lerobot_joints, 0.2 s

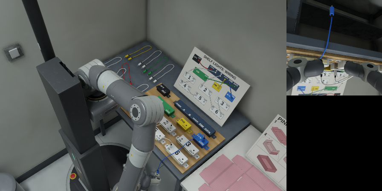R joints 87 68 -28 106 -88 -90 -69, 77 -370 879, 71 26 -66, -36 93 -1, 30, tips 0 -28 158, 30 125 156, 0 25 160, -30 125 157. Torso joints 908. Base. Camera -326 -817 2187, 41 50 -76, 77 -64 0
{"j1.pos": 87.3, "j2.pos": 68.0, "j3.pos": -27.7, "j4.pos": 106.1, "j5.pos": -88.2, "j6.pos": -90.0, "j7.pos": -68.6, "grip.pos": 19, "thumb_x.pos": 0.0, "thumb_y.pos": -27.5, "thumb_z.pos": 157.6, "index_x.pos": 30.3, "index_y.pos": 125.2, "index_z.pos": 156.3, "middle_x.pos": 0.0, "middle_y.pos": 25.3, "middle_z.pos": 160.1, "ring_x.pos": -30.3, "ring_y.pos": 124.7, "ring_z.pos": 156.8, "t1.pos": 907.6, "forward.pos": 0.0, "left.pos": 0.0, "turn_left.pos": 0.0}

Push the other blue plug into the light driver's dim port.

{"j1.pos": 87.9, "j2.pos": 71.1, "j3.pos": -26.9, "j4.pos": 103.8, "j5.pos": -87.4, "j6.pos": -89.1, "j7.pos": -69.4, "grip.pos": 19, "thumb_x.pos": 0.0, "thumb_y.pos": -27.4, "thumb_z.pos": 157.4, "index_x.pos": 30.3, "index_y.pos": 125.2, "index_z.pos": 156.3, "middle_x.pos": 0.0, "middle_y.pos": 25.3, "middle_z.pos": 160.1, "ring_x.pos": -30.3, "ring_y.pos": 124.2, "ring_z.pos": 157.1, "t1.pos": 907.4, "forward.pos": 0.0, "left.pos": 0.0, "turn_left.pos": 0.0}
